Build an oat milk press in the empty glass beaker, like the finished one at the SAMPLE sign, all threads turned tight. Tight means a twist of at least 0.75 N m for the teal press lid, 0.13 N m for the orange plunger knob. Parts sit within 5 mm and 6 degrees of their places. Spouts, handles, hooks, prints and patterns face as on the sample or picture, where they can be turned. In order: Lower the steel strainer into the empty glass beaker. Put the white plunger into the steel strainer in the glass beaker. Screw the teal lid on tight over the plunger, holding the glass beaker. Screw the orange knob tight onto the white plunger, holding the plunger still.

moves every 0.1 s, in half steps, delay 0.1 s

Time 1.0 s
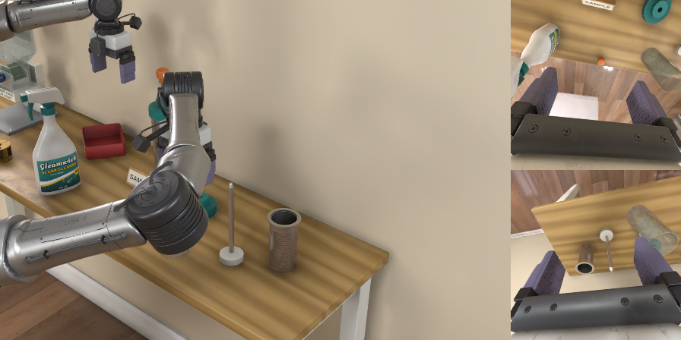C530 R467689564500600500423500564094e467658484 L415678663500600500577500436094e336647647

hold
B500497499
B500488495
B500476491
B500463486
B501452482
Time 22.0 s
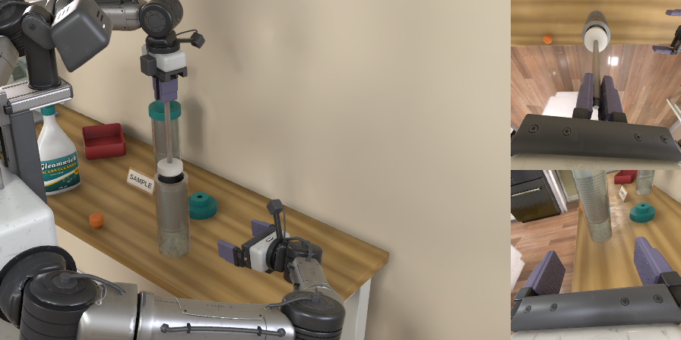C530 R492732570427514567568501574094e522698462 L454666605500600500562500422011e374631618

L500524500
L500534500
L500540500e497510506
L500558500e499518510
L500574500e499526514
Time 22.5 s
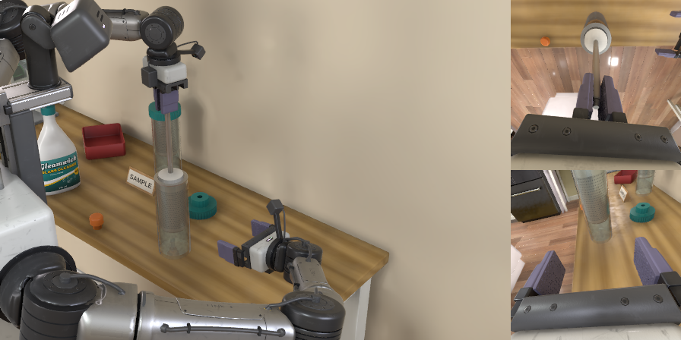C530 R492732570427514567568501574094e522698462 L454674605500600500562500422011e373633619

L500584502e502534516
L500584502e503534514
L500582500e505534513
L500578500e505530511
L500558500
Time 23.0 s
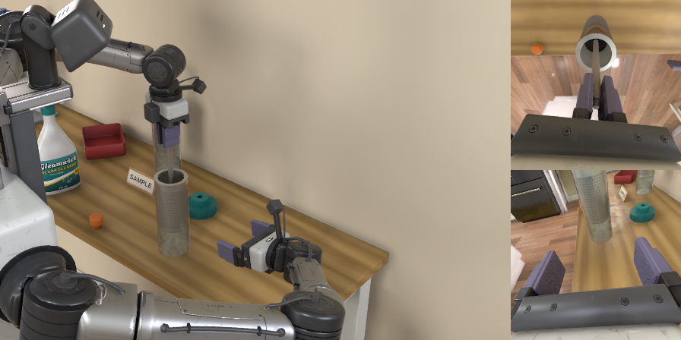C530 R491732570427514567568501574094e522698462 L454697605500600500562500422011e374642623

L500536500
L500516500
hold
hold
hold
L500500500500500500527
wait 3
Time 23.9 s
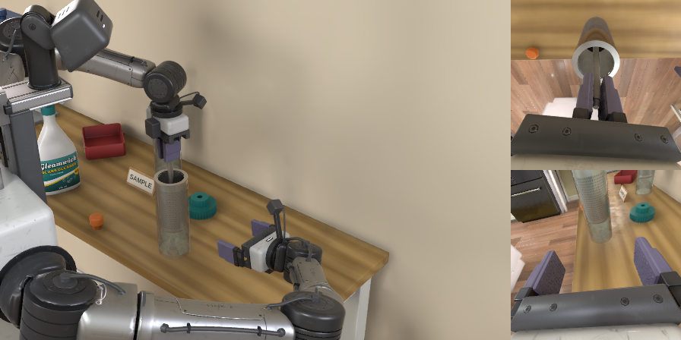C530 R492732570427514567568501574094e522698462 L454702605500600500562500422011e375645624

hold
hold
hold
hold
hold
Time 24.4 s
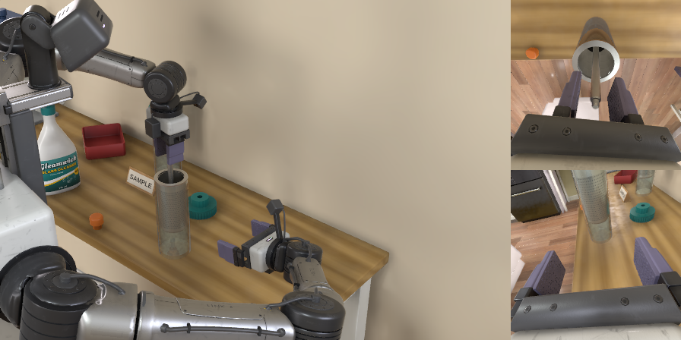C530 R492732570427514567568501574094e522698462 L454702605500600500562500422038e375645624

hold
L500484500498494500500
L500466502498486502500
L501440506495470506500
L503430514493454507526
L508462535489438509500e505484492
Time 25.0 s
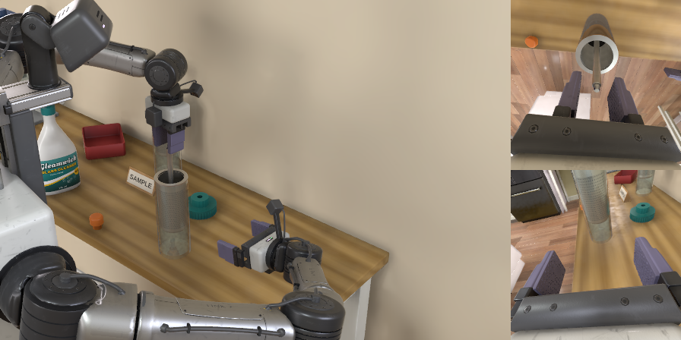C530 R492732570427514567568501574094e522698462 L454692606497600497577500436038e375641622

L512514554487432509500e508506501
L514560562487438507500e511530509
L514580560490450503500e511542513
L512590558490458503500e513548513
L512588558492460501500
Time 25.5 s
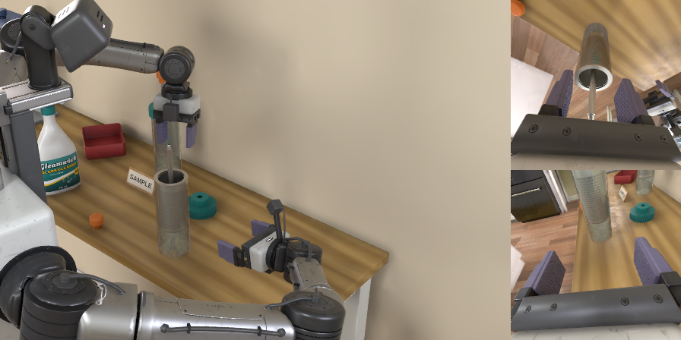C530 R491732570427514567568501574094e522698462 L457705621497599484598500481064e378647624

L514590558492458501500
L514590558492458499500
L514590558490458499500
L514588558490458497500e522550504
L516588558492460497500
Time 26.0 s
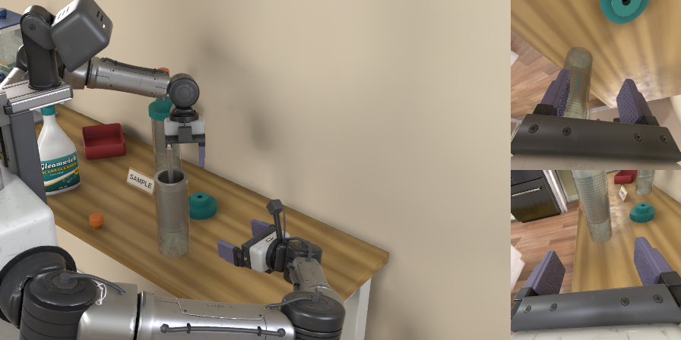C530 R491732570427514567568501574094e522698462 L461728636504597475598501519064e383662626

L516588558492460497500
L514586554492460495500
L513578552494462495500
L512560541496472496500
L509540527496482498500
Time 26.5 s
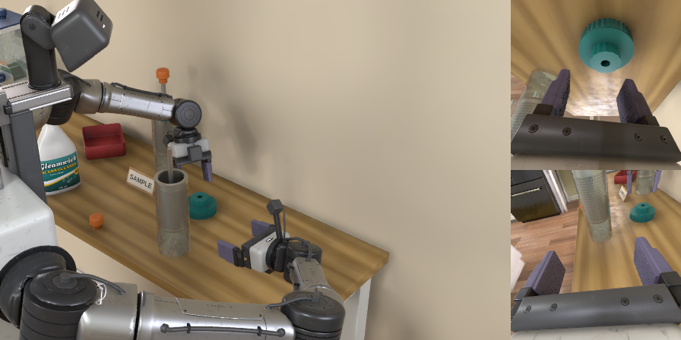C530 R491732570427514567568501574094e522698462 L464748649515595472587500549064e389677625

L505518513
hold
hold
hold
L502508500
L502516500
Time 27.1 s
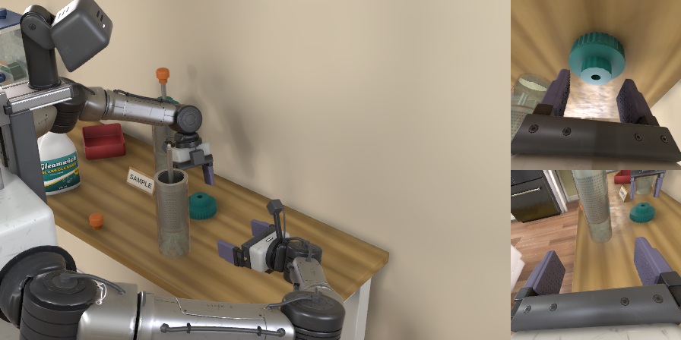C530 R492732570427514567568501574094e522698462 L465751651517595472585500553064e390679625

L502526500
L500532500
L500530500
L500522500
L500512500
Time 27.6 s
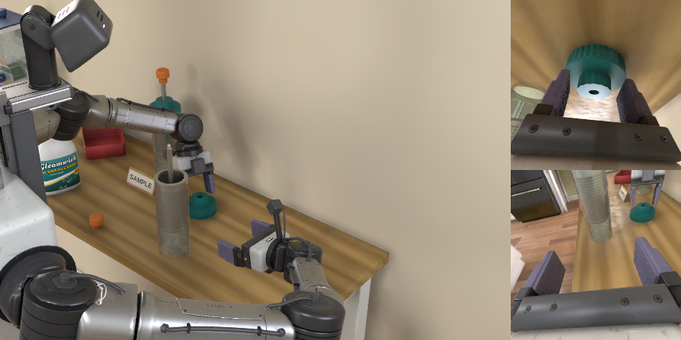C530 R492732570427514567568501574094e522698462 L465757651517594472585500552064e392684624

hold
hold
L500500500500498500494
hold
hold
hold
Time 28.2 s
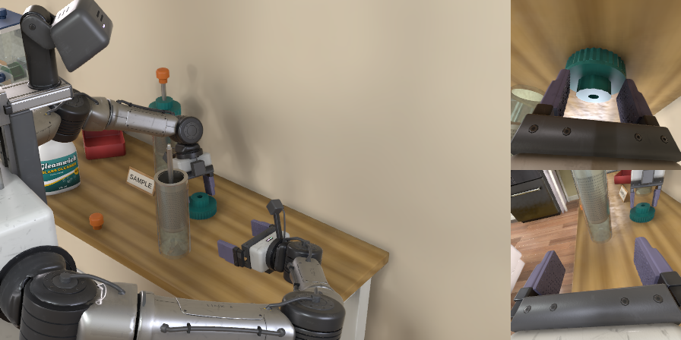C530 R492732570427514567568501574094e522698462 L465758651517595472585500553064e392685624

hold
L500500500500500500494
hold
L500500500500500500494
hold
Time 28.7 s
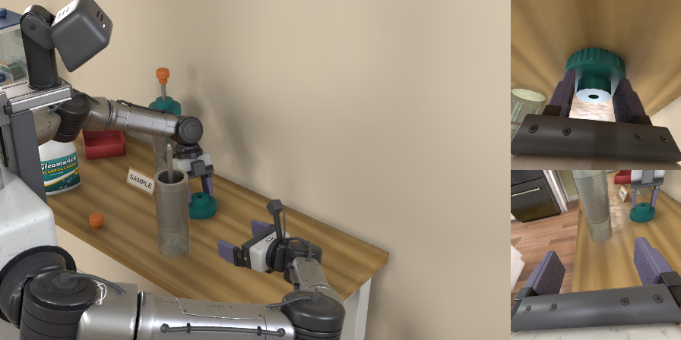C530 R492732570427514567568501574094e522698462 L465758651517595472585500553052e392685624

L500500500500500500494
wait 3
L500500500500500500504
hold
hold
R489502511 L500484500e498484502
R476506522 L500466500500496500500e491470505
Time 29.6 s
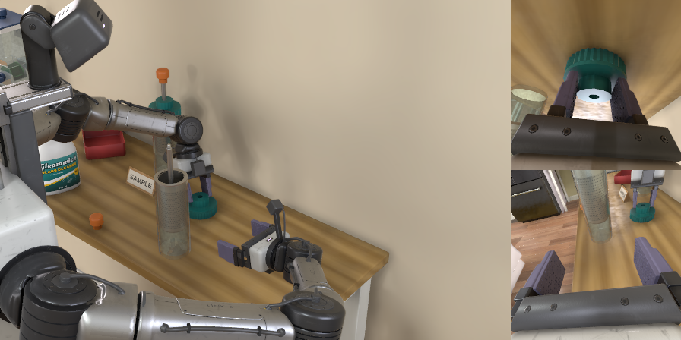C530 R492732570427514567568501574094e522698462 L465758651517595472585500553045e392685624

R455514542 L500436504500492500500e485452508
R438520558 L500414502500490500500e475444509
R427522567 L500396498500490500500e471438509
R422524568 L499392494500488500500e465436506
R425520567 L495394485500488500500e467438507
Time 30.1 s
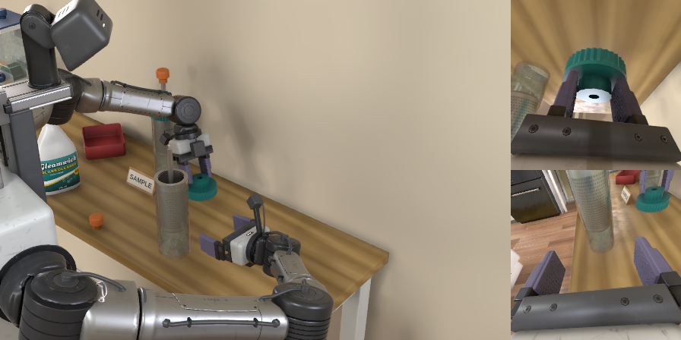C530 R477736583427514567567501574094e516703477 L465738651519595474580500559045e386669626

R429516563 L492394479500488500500e463438504
R447510549 L491396471500488500500e460436500
R467506531 L490400465498486500500e460440498
R486500515 L489404455498486500500e458442496
R496500504 L485408448498488500500e458446494
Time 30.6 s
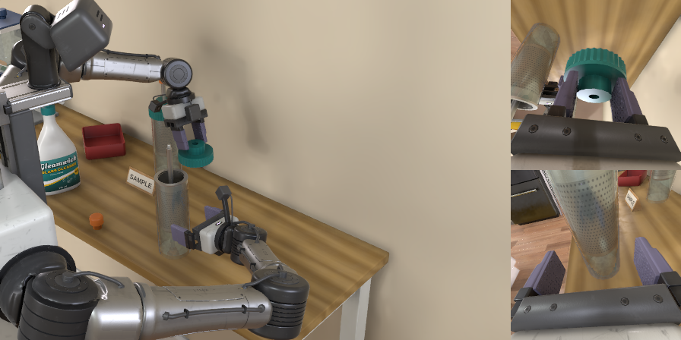C530 R463739596427514567568501574094e510706489 L463712644522595477573500569045e376653626

L482412440500488500500
L481416436500488500500
L479420431500488500500
L477424427498490500500
L476430423498490500500e463458486
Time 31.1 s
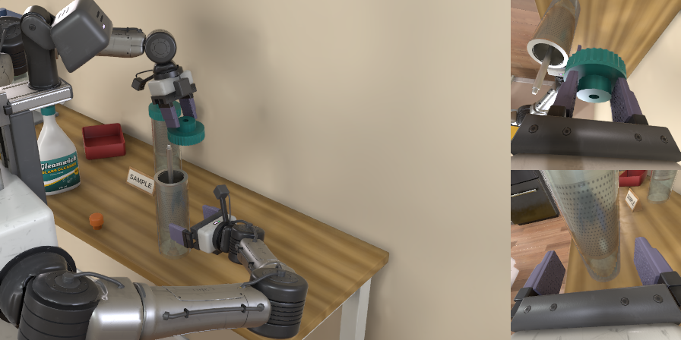C530 R463739596427514567568501574094e510707489 L458692629525595479565499576045e366643624

L476438419498488502500e468456483
L476464419500482502500e469464485
L478490423500480500500e471476489
L483516450500482500500
L492526479498488500500
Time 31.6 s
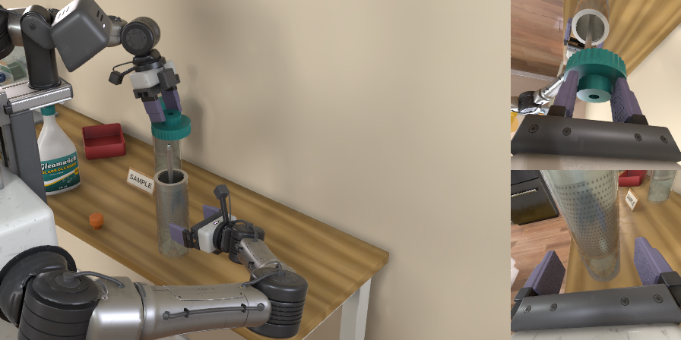C530 R463739596427514567568501574094e510706489 L452680607528595483553499585045e357634621

L500520498
L502508500
hold
hold
R491500509 L500508500500488500500
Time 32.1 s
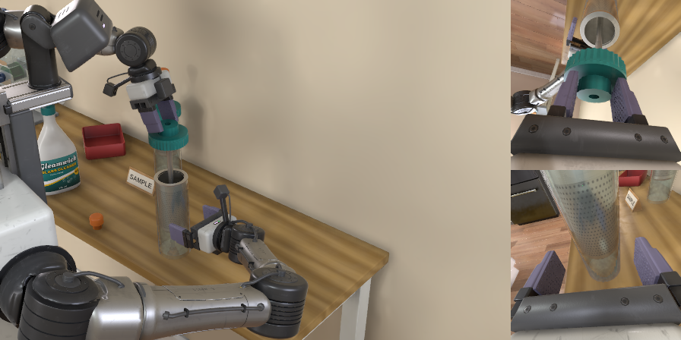C530 R463739596427514567568501574094e510706489 L451684606528594483550500587045e357635621

R482500520 L498518500500476500500
R471500527 L498530500500480500500
R467500531 L498540500
R464500532 L500548500
R464500532 L500552500e508512505
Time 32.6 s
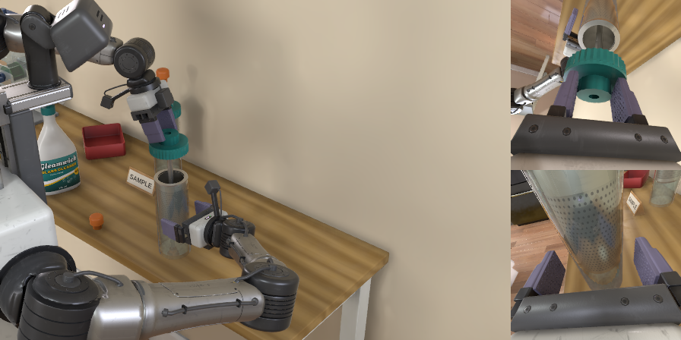C530 R457739602427514567567501574094e506707494 L451691606530594487539500592045e357636622

R469500529 L500554500
R476500522 L500554500
R487500513 L500548500
L500538500
L500522500
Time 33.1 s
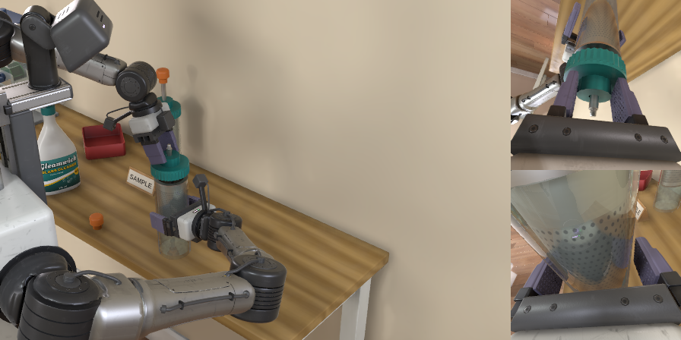C530 R451739608427514567568501574094e501708500 L451705606530594487540500592045e359640624

hold
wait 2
L500502500
L500504502
L500510502
L500514500
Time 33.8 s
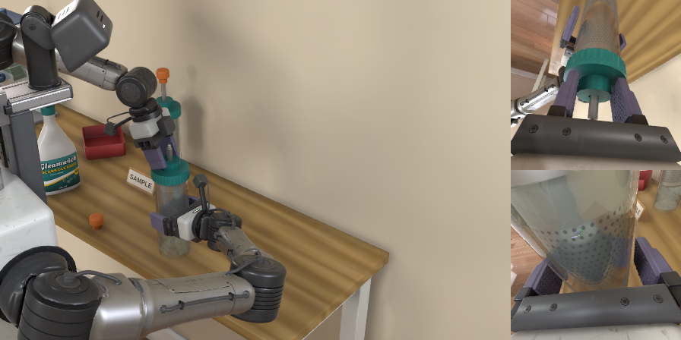C530 R451739607427514567568501574094e501708500 L451706606530594487540500592045e359641624

L500512500
hold
hold
hold
R500500500502500500460 L500504500
R500500500502500500460 L500508500
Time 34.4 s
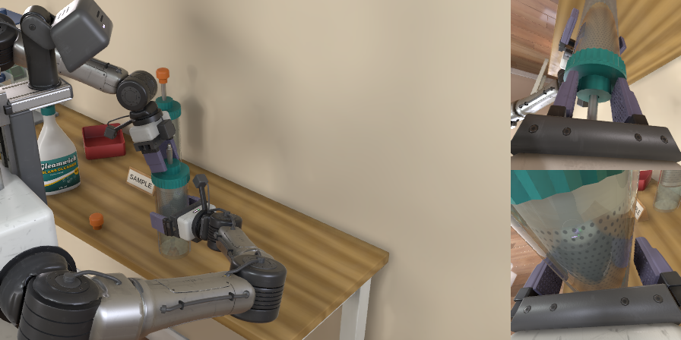C530 R451739607427514567568501574094e501708500 L451708606530594487540500592045e359642624

R500500500500500500460 L500510500
R500500500500500500460 L500510500502508500500
R500500500500500500460 L502506502502544500500e505542515
R500500500500500500490 L505502507500582500500
R502500500498500498490 L507502509500606500500
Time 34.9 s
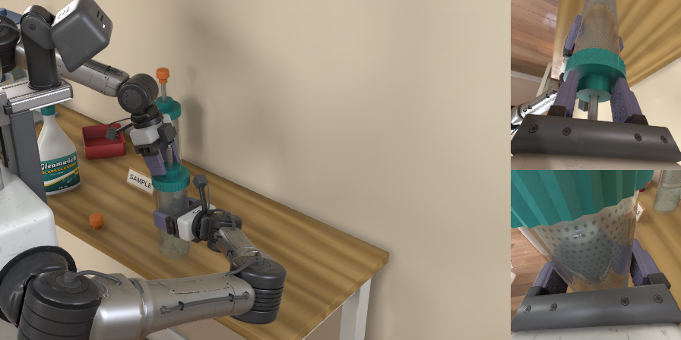C530 R451739607427513567568500574076e501709500 L451710606528595484550500586045e360645625

R502500500500500498490 L509502507500616500500
L512502505500622500500
L512502503500624500500e571514495
L512502501500626500500e575508490
L510502497500626500500e576504486
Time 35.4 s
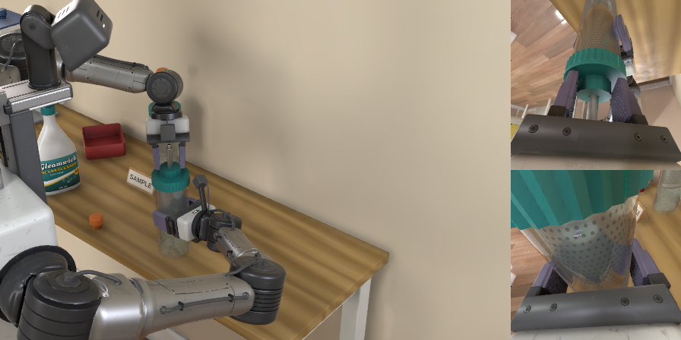C530 R451739608427513567568500573076e501709500 L453710608501595468600500502045e372654627

L511502495500626500500e568506485
R502500498498500498500 L509502493500626500500e560502484
L507502491500626500500e552498483
L503502490502626500500e538496486
R500500500 L501502490502626500500e527496489
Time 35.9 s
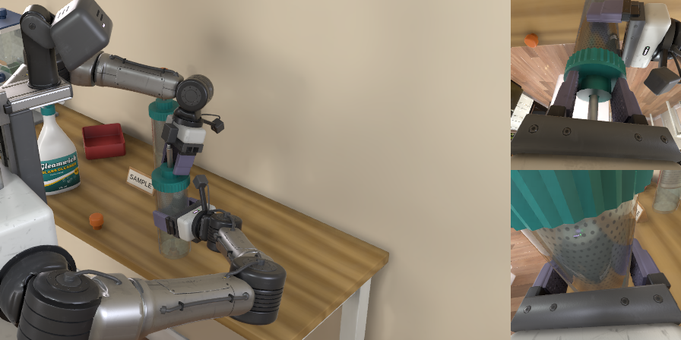C530 R451739607427513567568500573076e501709500 L456711606470595488535500407045e391655622

L499502490500626500500e515496494
L497502490500626500500e500492498
L495502489500626500500e488492503
L493502491500626500500e475492507
L491502493500624500500e463496512
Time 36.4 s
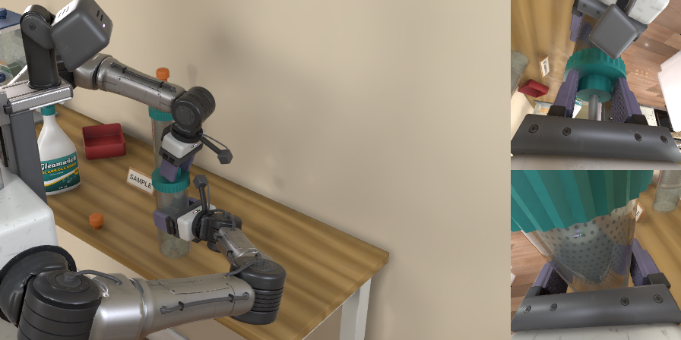C530 R451739608427513567568500573076e501709500 L456711604474595520439500421045e392653622

L488502495500624500500e452500515
L488502497500626500500e439516522
L488502501500626502500
L488502503500626502500
L489502505500622502500
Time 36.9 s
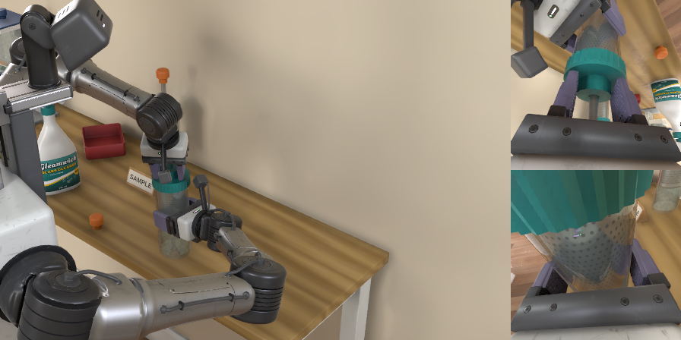C530 R451739607427514567568500573076e501709500 L453711603507594532402500520045e379655626

L491500507500618502500e424514512
L493500507500614502500
L495500508500612502500
L497500508500604500500
L497500506500570500504
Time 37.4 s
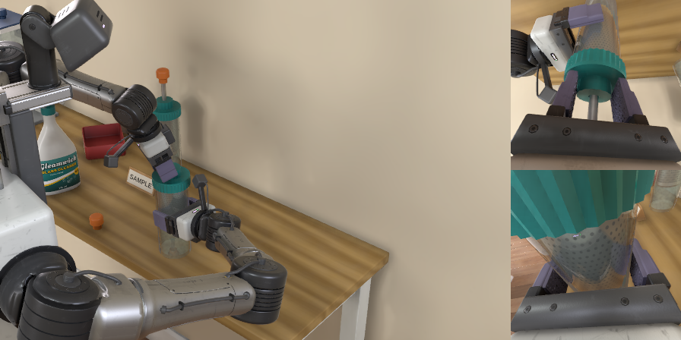C530 R451739608429514569570500572076e501709499 L451711605530595511465500594047e361660629

L500500502500528500504
hold
hold
hold
hold
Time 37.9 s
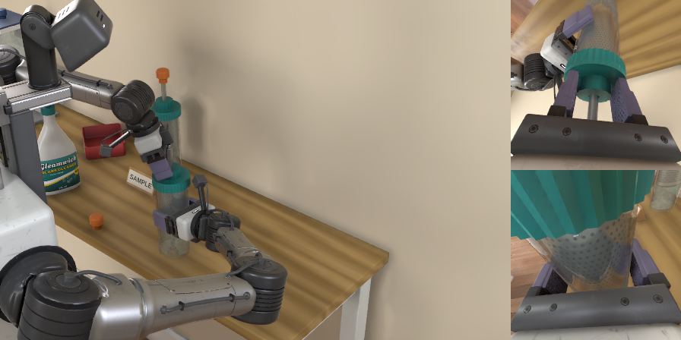C530 R451739608429514569570500572076e501709499 L451711605533595502493500600045e358662629

hold
L498500500500506500510
L498500500500506500509
hold
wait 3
L502500498500480500511
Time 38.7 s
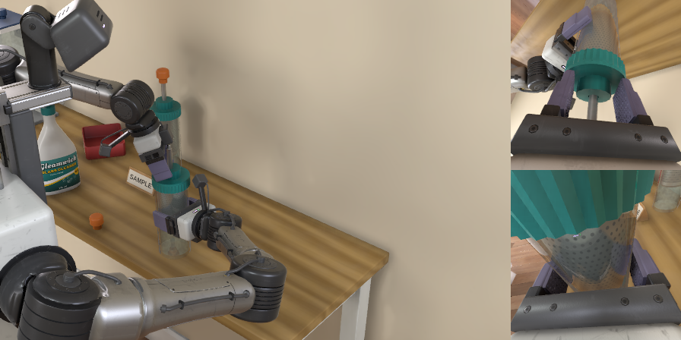C530 R451739607427514567568500574076e501708500 L451711605533595501495500600054e358662629

L503500494500440500500e524484497
L503498490500408500500
L505498492500394500500
L507500493500388500500e565478491
L509500493500386500500e576476486
